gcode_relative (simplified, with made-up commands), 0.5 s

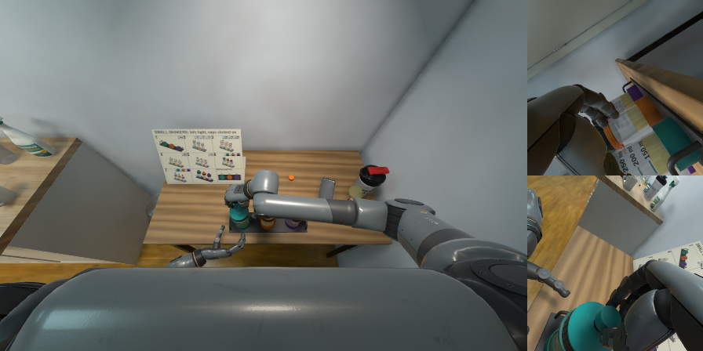R 380 99 1009, 0 0 -100, 27 96 0, 18, tips 17 28 123, 25 67 125, 6 59 124, -14 43 57. L 303 131 893, 91 -39 -14, 40 92 0, 80, tips 17 2 124, 28 -95 125, 6 -95 125, -17 -96 121. Base. Head 0 58. Camera 119 0 1650, 53 0 -85, 0 -100 0

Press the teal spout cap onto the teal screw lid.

T1 G91 G1 X-0.3 Y0.4 Z-8.8 A0.0 B0.0 C0.0 S3.1
T2 G91 G1 X0.0 Y0.0 Z0.0 A0.0 B0.0 C0.0 S80.4
